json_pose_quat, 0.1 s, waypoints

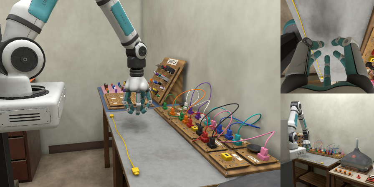R 455 192 89, 0 0 -100, 49 -87 1, 38, tips 0 -28 146, 31 -10 146, 15 22 146, -16 22 146, -26 -9 146. Base. Camera 237 -723 373, 24 95 -22, 97 -25 0
{"arm": {"position": [0.455, 0.192, 0.089], "rotation": [0.003, 0.968, 0.252, 0.002], "gripper": 0.038, "thumb": [0.000, -0.028, 0.146], "index": [0.031, -0.010, 0.146], "middle": [0.015, 0.022, 0.146], "ring": [-0.016, 0.022, 0.146], "little": [-0.026, -0.009, 0.146]}, "base": [0.000, 0.000, 0.000]}

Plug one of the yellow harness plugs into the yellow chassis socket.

{"arm": {"position": [0.429, 0.251, 0.089], "rotation": [-0.002, 0.990, 0.144, -0.001], "gripper": 0.043, "thumb": [0.000, -0.029, 0.146], "index": [0.028, -0.010, 0.147], "middle": [0.017, 0.024, 0.146], "ring": [-0.018, 0.024, 0.147], "little": [-0.028, -0.009, 0.147]}, "base": [0.000, 0.001, 0.000]}
